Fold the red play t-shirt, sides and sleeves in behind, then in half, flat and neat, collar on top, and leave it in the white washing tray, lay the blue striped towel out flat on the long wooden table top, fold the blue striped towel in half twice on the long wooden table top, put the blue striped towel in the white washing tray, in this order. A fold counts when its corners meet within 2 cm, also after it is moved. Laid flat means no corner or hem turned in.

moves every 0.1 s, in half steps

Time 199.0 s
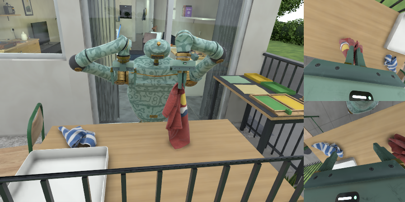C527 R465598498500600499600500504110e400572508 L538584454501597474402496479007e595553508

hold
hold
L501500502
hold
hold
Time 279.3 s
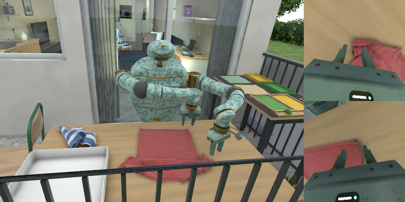C527 R563660494499599516600500504049e492598477 L583657426500600500416500446044e623604487

R508516504494500499500 L471526524500472500500
R509518506494500499500 L474528522500474500500
R509518506 L479530518500480500500
R507518502496500501500 L484528512500486500500
R506516501496500501500 L492528506
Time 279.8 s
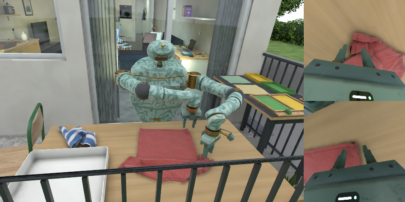C527 R565665495499599512600500504049e494600479 L577665431501600500429501430044e623606487

R504514502e503516500 L498528501
R501514502497500500500 L501524502
R500514500 L502518499
R500512503 L503510498
R500512503499500498500 L506506495500504500500
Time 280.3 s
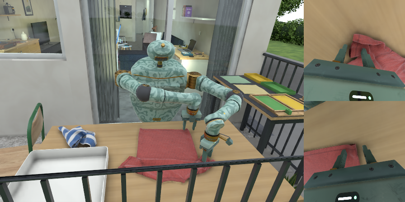C527 R565668495499599510600500504049e495603479 L577671431500600500430501429044e622610487

R500512500 L508502491500508500500
R500512500 L511500487500510500500
R498510501498500501500 L514500485500512500500
R498510501 L517500485500512500500
R500508503 L515500487500512500500
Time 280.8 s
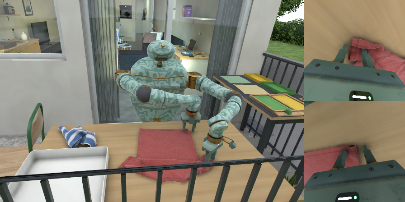C527 R565672495500600509600500504049e495604479 L580672428500600501424501435044e622611486

R501508502 L514500485500512500500
R500506500 L511500487498510501500
R500504500 L508500491497506500500
R500506500 L506500495499504498500
R500506500499500498500
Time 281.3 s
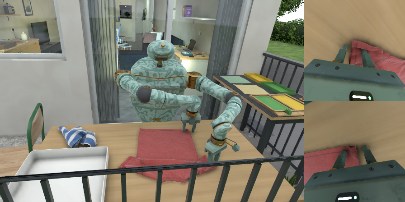C527 R565673495499600509600500504049e496605479 L583672424500600500418500442044e621612486

hold
hold
R500504500 L502500499
L502502496500502500500
L501504494500506500500
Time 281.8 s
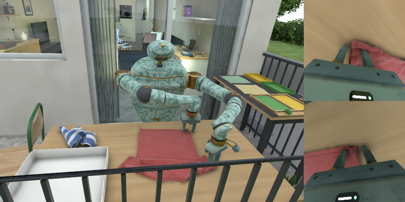C527 R565673495499600509600500504049e496605479 L583672424500600500418500443044e621612486

L502504493500506500500
R500502500 L502502493500504500500
L502502496500504500500
hold
L500500500
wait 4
L500500500
L502502499
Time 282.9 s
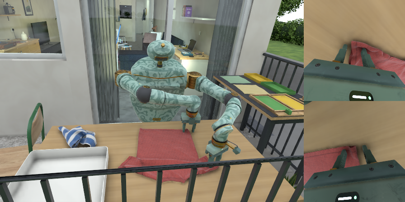C527 R565673495500600509600500504049e496605479 L584673422500600500416500446044e620613485

hold
hold
hold
R496502501500500500492 L497500500500500500495
R493502500500500500485 L496500498500500500489
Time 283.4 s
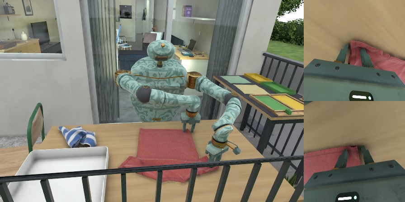C527 R565673495499600509600500504041e495605479 L584673422500600500416500446039e619613485

R493502500 L493500498
R493502500502500499493 L493500498500500500490
R490502500 L492500496500500500490
R490502500500500500490 L494500495500500500495
R491502502500500500490 L493500498
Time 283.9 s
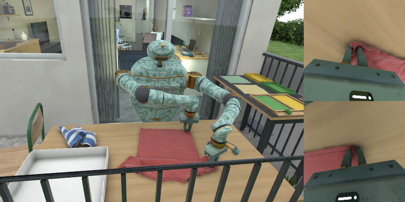C527 R563673495500600509600500504016e493604478 L582673421500600500416500446018e618613484

R493502500500500500496 L493500498500500500493
R490502500 L493500498
R490502500500500500494 L495500496500500500497
R491502502500500500494 L495500496
R493502500500498500504 L493500498500500500503
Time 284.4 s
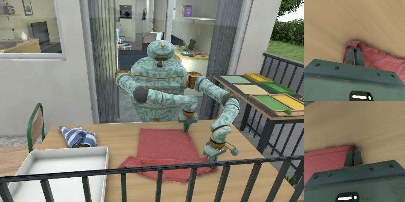C527 R561673495500600509600500504005e492604477 L580673420500600500416500446005e616613483

R493502500
R496502501500500500500 L497500500
hold
R498502501500500500495 L500500500500500500495
hold
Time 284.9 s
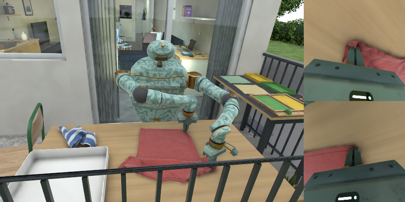C527 R560673495500600509600500504003e491604477 L580673420500600500416500446003e615613483

R497502500 L499500498
hold
hold
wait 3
R497498502 L496492501499504498500
R496494501500500497500 L491480502499506498500
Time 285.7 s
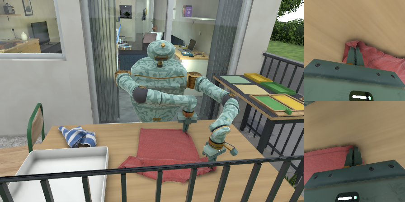C527 R560672495500600509600500504003e491604476 L579673420500600500415500447003e615613483

R494488502 L488470501499508498500
R494484502499500496500 L487464499497510500500
R494480502499500496500 L486462501497512500500
R493480500501502494500 L483462500499514498500
R493482500501500494500 L480460500499514498500
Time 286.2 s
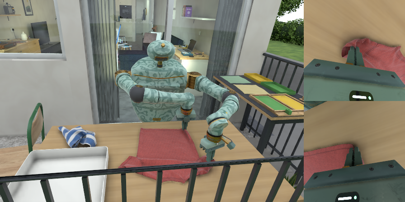C527 R558669495504600509600496504003e487602475 L576664419501600498410500456003e614609482

R491484502501500494500 L477462499499516498500
R490484503500500493500 L473464500496518498500
R486484501500502490500 L466464500495520496500
R483486500502502489500 L457464499495520494500
R480486500502500489500 L449464498495522494500
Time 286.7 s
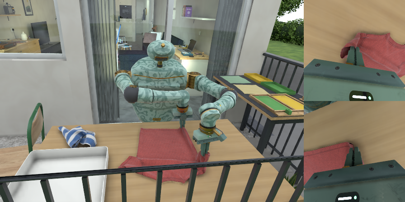C527 R555664495513599509599487503003e479602472 L566653419504600494404502473003e610604480

R478486501502500489500 L444466499495524494500
R476488501501502487500 L442468498492526493500
R476492501501502487500 L442478498492526493500
R477494502501500487500 L443486500494524495500
R478498501501500487500 L447494499494520495500
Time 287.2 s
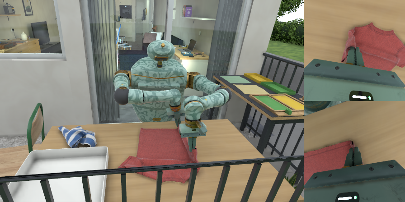C527 R548662495524596510597475502003e467603469 L551647418508599487400507495003e600600476

R480500500501502487500 L450502499492518496500
R480502500502502489500 L450512499492520496500
R480504500502502489500 L450518499492520496500
R481506501499500488500 L452524498493518498500
R481508501499500488500 L453526500493516498500
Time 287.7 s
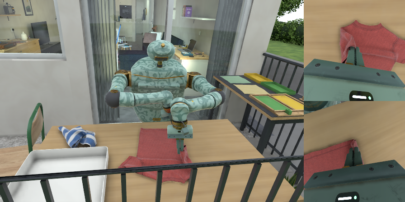C527 R544663494534593510594466501003e456608469 L539651418508597479401511510003e591603474

R482508503500502490500 L456526500495514496500
R484508502500502490500 L458526501495514496500
R486508501500500490500 L463528500495514496500
R487510502500500490500 L466528500495512496500
R487512502501500492500 L468532501495512496500
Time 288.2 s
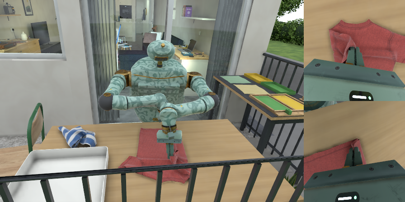C527 R540665495543590510590457500003e447613470 L528659418509596474404515522003e583608473

R488512501501502492500 L470534500495512496500
R491512502500502493500 L473534500495510496500
R491512502500500493500 L474530499495510496500
R493510500500500493500 L480526500498508497500
R494508502 L484520502498506497500
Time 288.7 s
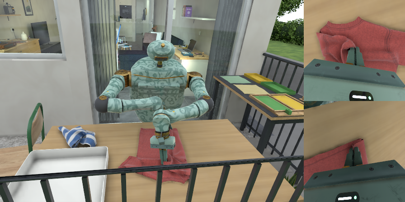C527 R537669495550586510587450499003e440618471 L521668417510595469407520530003e577613473

R497506502 L491510502
hold
hold
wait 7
R496498501 L496500501
R491500502 L491502502
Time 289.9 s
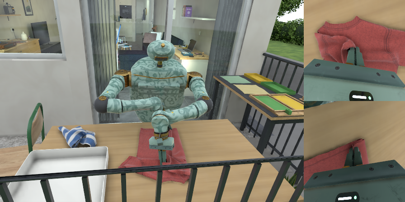C527 R536669495549586510587450499003e439618471 L520669417510594469407520531003e576614473

R490500503 L491502502
R491500502500500500510 L491500502500500500510
R494498502500500500506 L494500502500500500507
R496498501500500500504 L497498502500500500504
R496496501 L495498504
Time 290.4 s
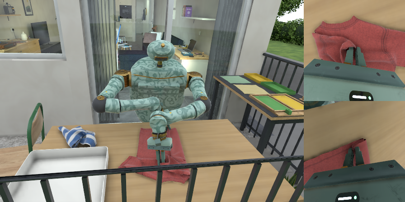C527 R534669495550586510587450499013e437618472 L518670418510595469407520531014e574615473

R494494502500500500511 L492498503500500500511
R491494502 L491498504
R490494500 L488496504
R486494501 L484496505
R480494500500500503500 L479494505
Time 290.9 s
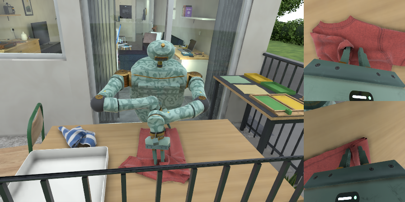C527 R532668495550586509587450499024e434617473 L515669418510595469407520531025e571614473

R473496500499498506500 L475494506
R470496500500498507500 L472492506
R467494499500500510500 L471490504
R466490500501500512504 L474488505498500501504
R466486500501498514500 L476484505500502503500
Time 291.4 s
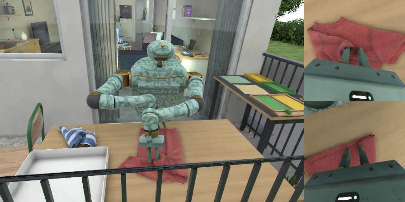C527 R524667495544589510590456499025e430613474 L508668419510595469407520531025e564613474

R464482499501498514504 L480480503499504506507
R462478498500498517500 L478476501497506510500
R460472500501498522504 L477470502497508512504
R460466500503498525500 L478466504498508514500
R460466500503496525504 L480464503497510517504
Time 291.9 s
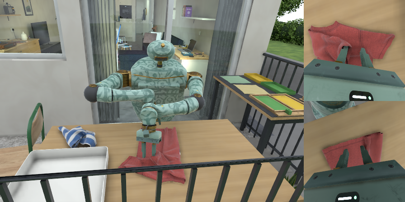C527 R513660494527596511596473501036e428602474 L502661420500594467407512536037e565611474

R463466500504496522500 L480466503499510518500
R467470499503498520504 L482470503497510517504
R473474500503498518500 L486474501498508514500
R478480501502498513500 L488480501499506508500
R488490501 L494488502499502506500
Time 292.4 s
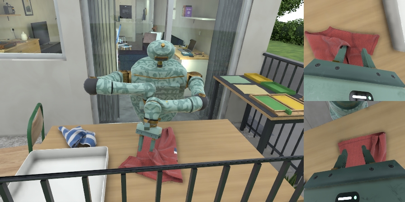C527 R505653494510599514599490503044e428592475 L497653420485593466410501543045e569610473

R496496501500500503500 L498496501500500503500
L501500502
hold
hold
hold
hold
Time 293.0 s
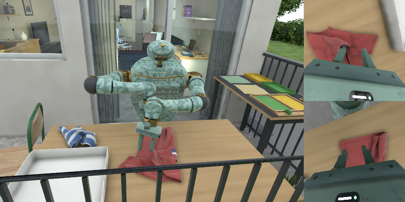C527 R504653494508599514600491503044e428592475 L497653420484593466410500543045e570610473

L506498498500500500489
L509498496500500500478
L512498496
L512500496500500500488
L512500496
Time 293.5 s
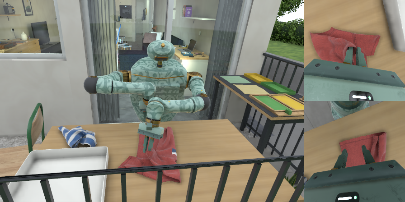C527 R504653494508599514600491503044e428592475 L500653419484593466410500543011e572611473

L511498495500500500494
L509498496500500500494
L508498497
hold
L501498502
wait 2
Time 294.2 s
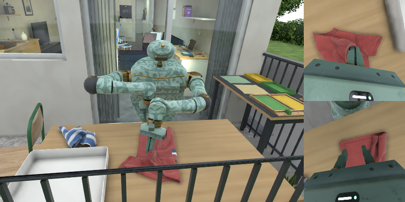C527 R504653494508599514600491503044e428592475 L502653418484593466410500543003e573611473

L511492502502496499500
L521484502503492498500
L533478501505490496500
L538474502508486497500
L546470501509484496500
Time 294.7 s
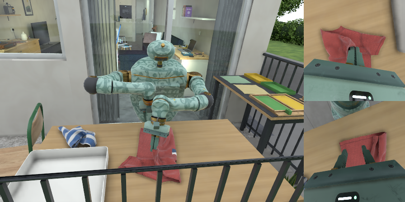C527 R504653494508599514600491503044e428592475 L508649418488594469407500536003e576607473

L548472502509482496500
L550474501509482498500
L551476502509482498500
L557476500509480498500
L561480502509478498500
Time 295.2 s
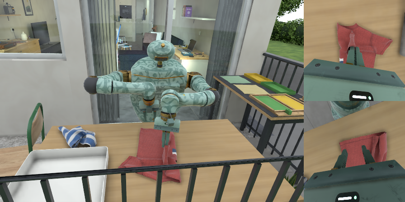C527 R504653494509599514600491503044e428592475 L522642418495597475402500520003e583602473

L568480502509476498500
L571484502508476497500
L574486503509476498500
L572492504507476500500
L576502502508476501500
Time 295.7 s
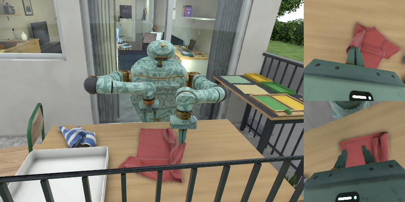C527 R504653494509599514600491503044e428592475 L541639418500598482400500497003e595597475

L574510503508476504500
L574522503508476507500
L574530503507476510500
L567536503505478511500
L561536502504480509500
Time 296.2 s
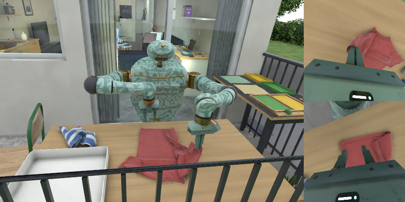C527 R504653494509599514600491503044e428592475 L560645419496599488403494476003e609601480

L554538503504484509500
L548540502504486509500
L546544501504486509500
L546546501504486509500
L541546502503486508500
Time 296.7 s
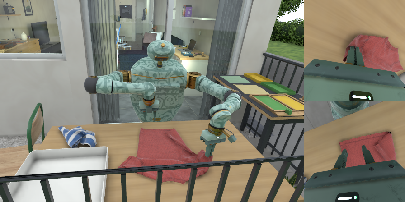C527 R504653494509599514600491503044e428592475 L574657419489599491409487462003e619609485

L536544501503488508500
L526536501502492506500
L520526500501494504500
L511514502
hold
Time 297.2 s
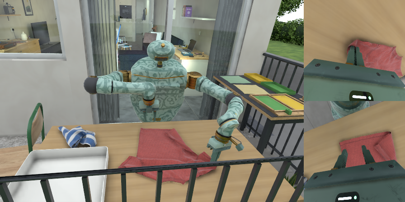C527 R504653494508599514600491503044e428592475 L580665419485599492412483455003e623614487

hold
hold
hold
R509504498498496501500
R518508494497490502500
R528510491496484501500
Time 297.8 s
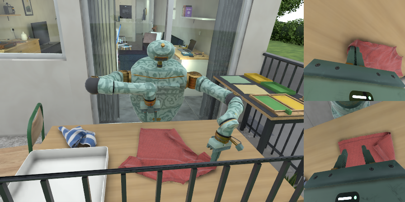C527 R506654493507599513599492506044e431592474 L580666419485599492412483455003e623614487

R533512491494480502500
R537514490493478500500
R542514486491478502497
R545516487491476502500
R543516488491476502500
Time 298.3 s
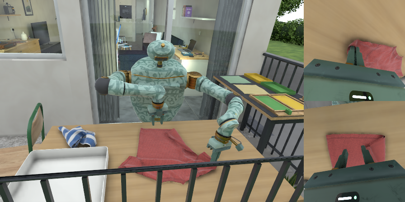C527 R516658490503600508596495527041e445591471 L580666419485599492412483455003e623614487

R543516488491476502500
R542516486491478502500
R539514489493478500500
R533512491493482500500
R527508493494486502500
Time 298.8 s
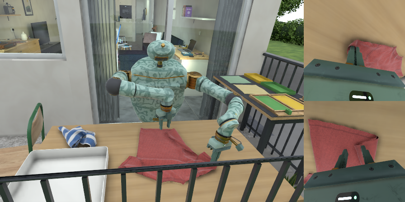C527 R527662486501600502589499546041e458591470 L580666419485599492412483455003e623614487

R521506495496488501500
R510502497
L500498500
hold
hold
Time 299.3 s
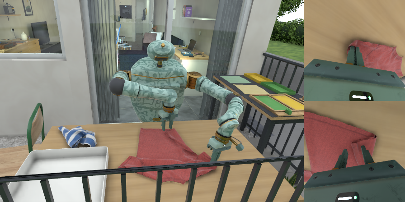C527 R530663485500600500586500550041e461590470 L580666419485599492412483455003e623614487

R501500502
R500508500
R500514500
R502520499
R500526497
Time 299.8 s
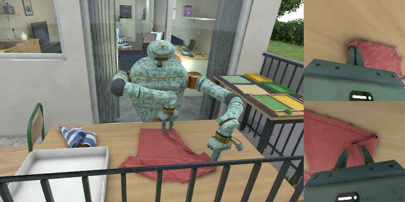C527 R530666485500600500586500550041e462592470 L580665419485599492412483455003e623614487

R500526497
R500524497e503520498
R502520499e500520497
R500514500
hold
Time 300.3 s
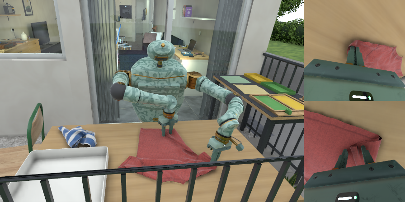C527 R530672484500600500586500550041e463597470 L580666419485599492412483455003e623614487

hold
R500498500500500500490
hold
hold
hold
R501500502500500500490
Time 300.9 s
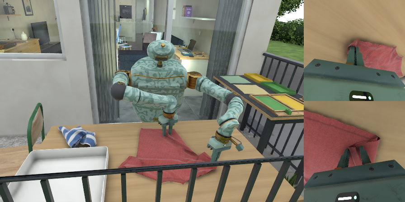C527 R530672484500600500586500550031e463597469 L580665419485599492412483455003e622614487

R501500502500500500490
hold
hold
R498498501500500500490
R498498501500500500490
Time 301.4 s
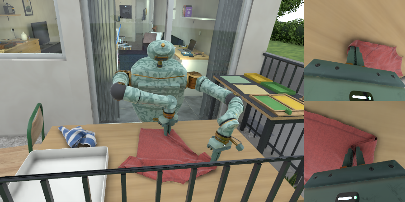C527 R531672484500600501586500550011e463597469 L580665419485599492412483455003e622614487

R498500501500500500504
hold
R501500502500500500492
hold
hold
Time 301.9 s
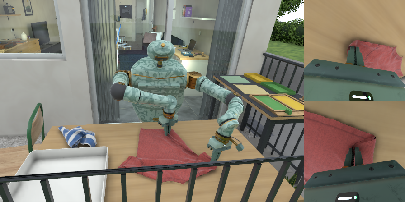C527 R531672484500600501586500550006e463597469 L580665419485599492412483455003e623614487

R498498501498500501503
R498498501498500501495
hold
hold
R500500500
hold
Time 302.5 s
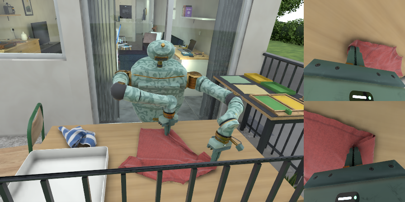C527 R531672484500600500586500550002e463597470 L580665419485599492412483455003e623614487

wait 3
R506494505502504499500 L496494501
R512488509502508499500 L491488502500502497500
R517482510503510500500 L487482502501504494500
R521478512503512500500 L487480502500506493500
R522474513503514500500 L486478501500506493500
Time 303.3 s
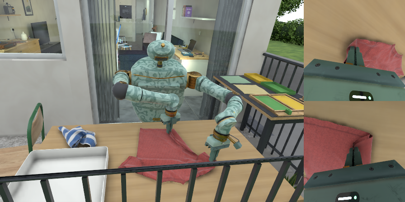C527 R533669486500600502589499545002e466596470 L578663419487599493411485457003e621612486

R523474515504516502500 L484478502501506492500
R523474515504516502500 L484478502501506492500
R521476512501514502500 L486480501501504494500
R517482510501512502500 L488484501501504494500
R513486508503508500500 L490486503
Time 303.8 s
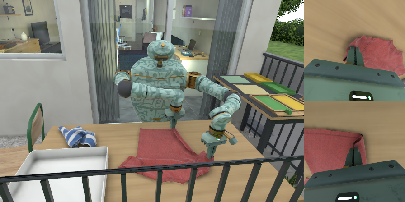C527 R540662489498600505595500532002e471593471 L574658419494600494408492462003e617608483

R506492505502504499500 L494492502
R502496503
hold
hold
R501500502500502500500 L498498501499502498500
R506498505500506500500 L488492501498506497500
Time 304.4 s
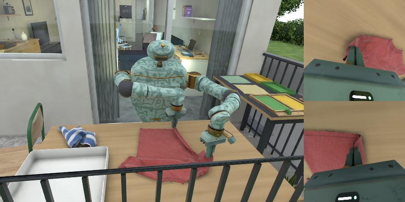C527 R541661490499600505595499530002e472593471 L574657419495600494408493463003e616607483

R515496511501510502500 L476484501498510494500
R523494515501514502500 L466476500497514492500
R527492517503518500500 L460474500496518491500
R530492518502520499500 L453472500494522492500
R527494517502518499500 L450474499494522492500
